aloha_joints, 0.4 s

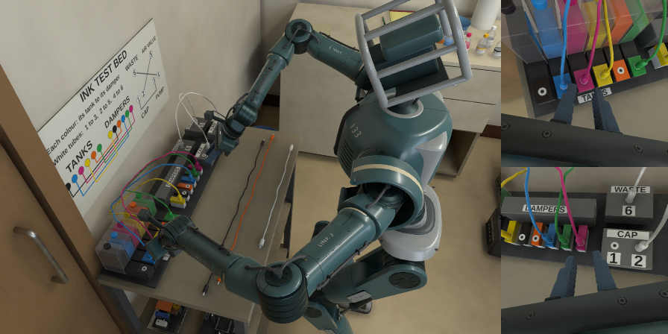R joints 107 19 -124 98 62 -45 78, 564 -33 84, 57 18 -80, 32 -95 1, 25. L joints 99 64 -113 94 91 -40 2, 574 326 81, 52 -26 -82, -45 -89 -1, 25. Torso joints 358. Base. Camera 142 836 986, 22 -67 -71, -96 -28 -3
[1.721, 1.118, -1.969, 1.632, 1.594, -0.690, 0.038, 0.22, 1.874, 0.331, -2.159, 1.708, 1.090, -0.785, 1.362, 0.23, 0.358, 0.000, 0.000, 0.000]

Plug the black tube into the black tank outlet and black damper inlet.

[1.807, 1.064, -1.970, 1.541, 1.788, -1.011, -0.244, 0.22, 1.942, 0.418, -2.138, 1.683, 1.595, -0.824, 0.735, 0.22, 0.358, 0.000, 0.000, 0.000]
